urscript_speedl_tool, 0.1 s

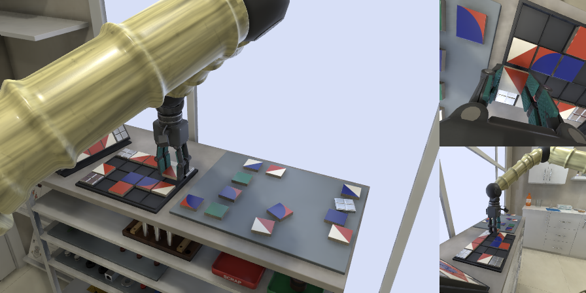R -124 578 888, 0 100 0, -90 0 43, 47. Camera 630, 0 50 87, 100 -1 0

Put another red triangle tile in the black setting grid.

speedl(in_tool([0.002, 0.011, 0.009, 0.04, 0.00, 0.07]), a=5)
rq_move(160)
